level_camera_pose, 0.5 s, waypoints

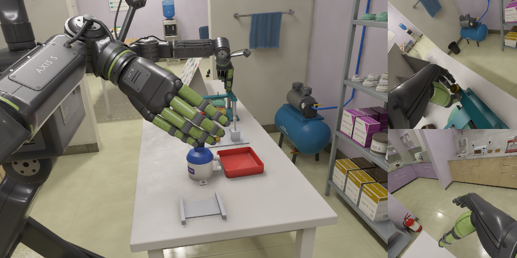R 7 168 444, 70 66 28, 36 0 -93, 96, tips 15 -12 123, 21 106 124, 4 106 125, -13 107 122, -28 104 102. L 138 377 1293, 0 100 1, -22 1 -97, 27, tips 21 -26 124, 20 -70 125, -1 -64 125, -10 -41 72, -22 -40 65. Base. Camera 497, -2 41 91, 100 6 0
R502542361570566528536500407096t500500500i500500500m500500500r500500500l500500500 L534594573500600501478501403027t500500500i500500500m500500500r500500500l500500500 B500500500

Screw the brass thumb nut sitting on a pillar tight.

R502542361570565528536500407096 L534594573500600501478501403002t494482495i499514497m504509497
